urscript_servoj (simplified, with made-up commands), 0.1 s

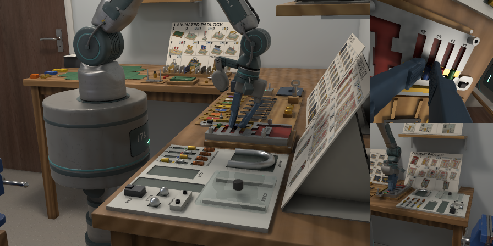R joints 2 36 111 0 47 -92, 479 -16 48, -24 0 -97, -97 -1 24, 13. Torso joints 210. Base. Camera 748 -1232 423, -32 90 -29, 95 32 -3
servoj([0.0337, 0.6213, 1.9441, -0.0074, 0.8138, -1.6050])
rq_move(218)
set_torso([0.210])
set_base([0.000, 0.000, 0.0000])

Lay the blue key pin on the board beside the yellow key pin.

servoj([0.0339, 0.6147, 1.9408, -0.0069, 0.8171, -1.6049])
